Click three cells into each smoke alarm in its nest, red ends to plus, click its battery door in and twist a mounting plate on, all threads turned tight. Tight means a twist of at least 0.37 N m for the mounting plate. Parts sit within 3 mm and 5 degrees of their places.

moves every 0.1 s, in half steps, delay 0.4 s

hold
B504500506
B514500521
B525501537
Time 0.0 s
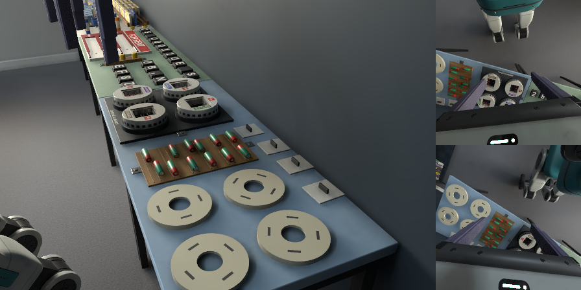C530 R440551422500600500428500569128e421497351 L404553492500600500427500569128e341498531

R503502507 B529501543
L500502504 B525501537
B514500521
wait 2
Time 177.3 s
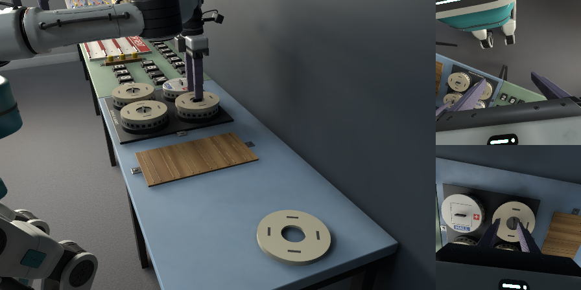C530 R482608504500600500539500408059e471536429 L369553523500600500419500559128e303501556

hold
hold
R500508500
R500516500
R500526500
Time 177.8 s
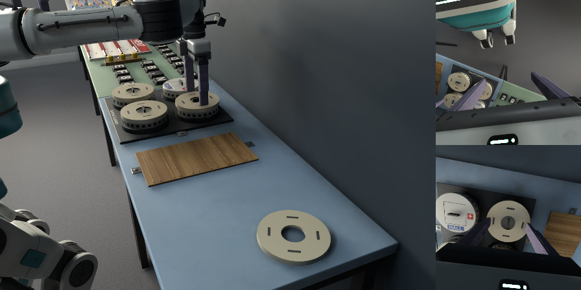C530 R482608503500600500539500408100e471537428 L368553524500600500419500559128e303501556

R502530501500504500500
R502534501500530500500
R502534501499558502500
R502534501499578502500
R503534499500590500500
R503534499500594500500e500506496
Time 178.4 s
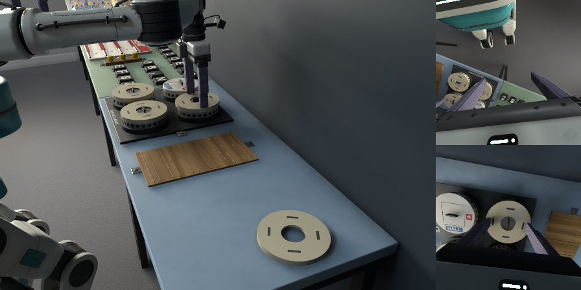C530 R482610503501600500535500406100e471538429 L368552523500600500419500559128e303500556

R503532499500594500500e500500500
R503532499500586500500e500506496
R503532499500578500500e500510496
R503532499500566500500
R503532499500556500500
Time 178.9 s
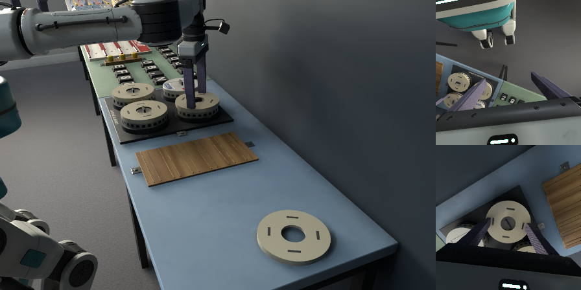C530 R482610503500600500459500409100e471537429 L368552523500600500419500559128e302501556

R503536499500544500500
R502538497500532500500
R502538497500522500500
R502538497500516500500
R502538497500510500500
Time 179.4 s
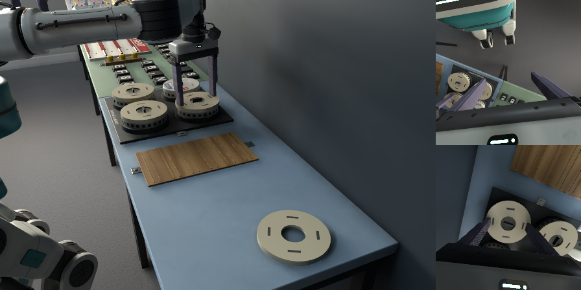C530 R482610503500600500413500451100e471537429 L368552523500600500419500559128e303501556

hold
hold
R507538500
R510538499
R512538500500508500500
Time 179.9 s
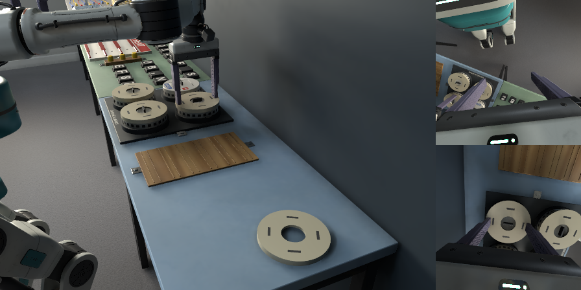C530 R482610503500600500407500463100e471537429 L368552523500600500419500559128e303501556

R512538500500510500500
hold
hold
R510516499
R512496496
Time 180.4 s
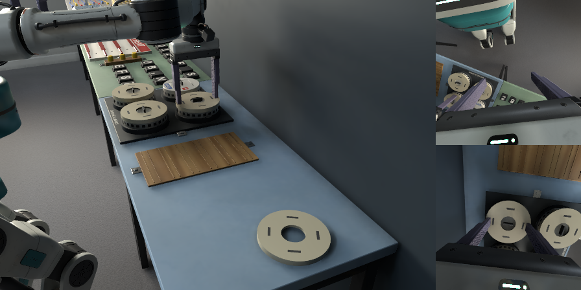C530 R482610503500600500406500465100e471537430 L368552523500600500419500559128e302501556

R520478475501500498500
R522464452501490498460
R527474428500482500460
R536492412500476500460
R540502403500474500500
R540504403499474502500
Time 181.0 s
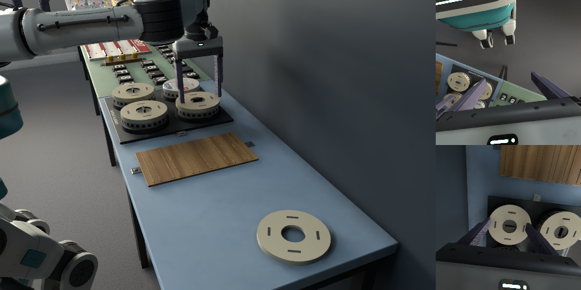C530 R486606498501600500407501462100e472536424 L368552524500600500419500559128e303501556

R539508404499476502480
R539512404498476499500
R540514403498474499500
R539512404500474500500
R539512404500474500500
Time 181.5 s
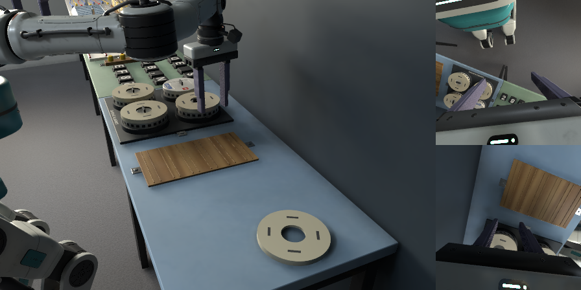C530 R496606472500600501419500442060e470538401 L368552524500600500419500559128e302501556

R540512405498474499500
R540512405498474499500
R539512404500474500500
R539512404500474500500
R539512404498474499500
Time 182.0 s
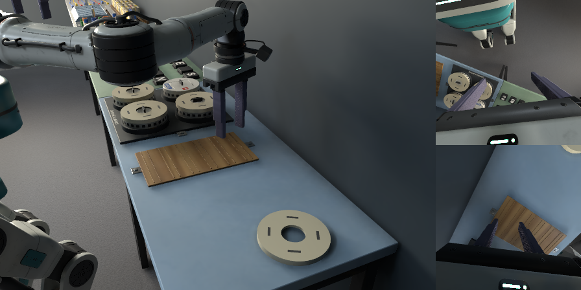C530 R507609445500600500436500424058e464541384 L368552523500600500419500559128e302501556

R540512403498474499500
R540510403498474499500
R540510405498474499500
R540512405500474500500
R540512405500474500500
